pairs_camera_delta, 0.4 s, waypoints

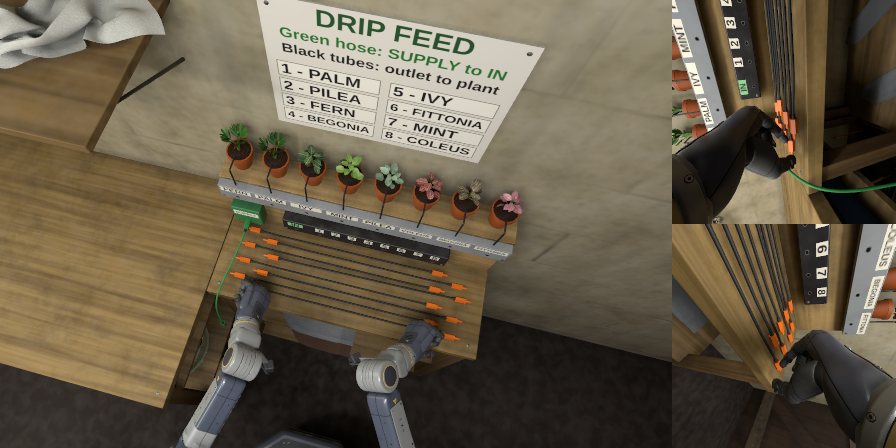R 235 297 1138, 64 42 64, 25 -91 34, 11, tips 15 28 124, 15 64 126, 6 43 75, -10 40 66, -21 39 60. L -237 176 1194, -57 -25 78, -67 69 -27, 11, tips 15 -28 124, 15 -65 125, 6 -44 75, -10 -41 66, -21 -39 59. Base. Camera 1985, 1 -38 -93

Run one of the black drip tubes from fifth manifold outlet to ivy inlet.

R: position x=+66 y=-8 z=+14 rotation rx=-2.3 ry=+9.5 rz=-4.2 grip=+1 thumb thumb_x=+0 thumb_y=+1 thumb_z=+0 index index_x=+0 index_y=+0 index_z=+0 middle middle_x=+0 middle_y=+0 middle_z=+0 ring ring_x=+0 ring_y=+0 ring_z=+0 little little_x=+0 little_y=+0 little_z=+0 | L: position x=+22 y=-4 z=+2 rotation rx=+1.7 ry=-10.9 rz=-26.0 grip=-1 thumb thumb_x=+0 thumb_y=+0 thumb_z=+0 index index_x=+0 index_y=+0 index_z=+0 middle middle_x=+0 middle_y=+0 middle_z=-1 ring ring_x=+0 ring_y=+0 ring_z=-1 little little_x=-1 little_y=+0 little_z=+0 | base forward=+0 left=+0 turn_left=+0.0
